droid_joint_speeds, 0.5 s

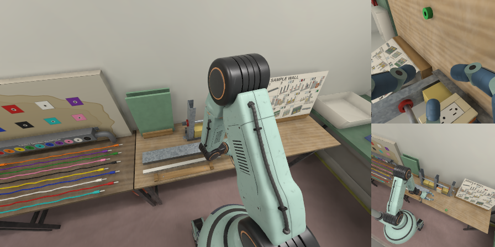R joints -6 40 138 -98 62 46, 345 -179 123, 19 -85 -49, 58 50 -64, 46, tips 0 -31 146, 27 15 146, -27 16 146. Torso joints 311. Base. Head -12 50. Camera 45 194 759, 63 -13 -77, -21 -98 0

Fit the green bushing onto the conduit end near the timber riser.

[0.73, 0.28, -0.41, -0.05, -0.05, -1.20, 0.67, 0.000, 0.000, 0.000, 0.000, 0.000, 0.000, 0.000, 0.000, 0.000, 0.000, 0.000, 0.000, 0.000, 0.00, 0.00]
